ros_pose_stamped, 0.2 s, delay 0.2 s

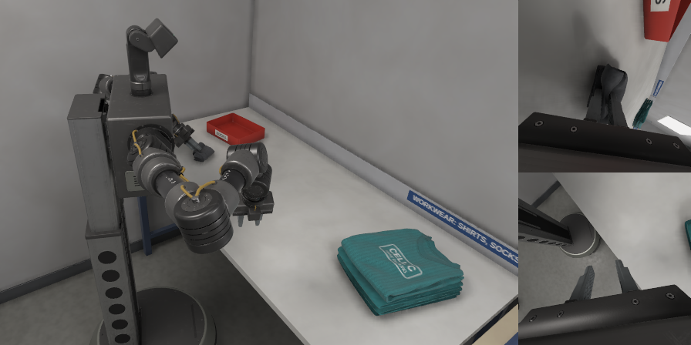R 329 -341 271, 1 34 -94, 100 -5 0, 39. L 268 532 30, 68 -37 -63, 55 -30 78, 12. Base. Camera 99 -1268 1046, 22 82 -53, 97 -23 6
right_pose: {position: {x: 0.3293, y: -0.3407, z: 0.2712}, orientation: {x: -0.712, y: -0.680, z: -0.125, w: 0.121}}
right_gripper: {position: 0.0391}
left_pose: {position: {x: 0.2683, y: 0.5324, z: 0.0297}, orientation: {x: 0.775, y: 0.463, z: 0.221, w: 0.368}}
left_gripper: {position: 0.0123}
base: {forward: 0.0000, left: 0.0000, turn_left: 0.000}

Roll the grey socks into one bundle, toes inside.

right_pose: {position: {x: 0.3294, y: -0.3405, z: 0.2713}, orientation: {x: -0.712, y: -0.680, z: -0.125, w: 0.121}}
left_pose: {position: {x: 0.2634, y: 0.5372, z: 0.0326}, orientation: {x: 0.775, y: 0.464, z: 0.221, w: 0.368}}
left_gripper: {position: 0.0353}
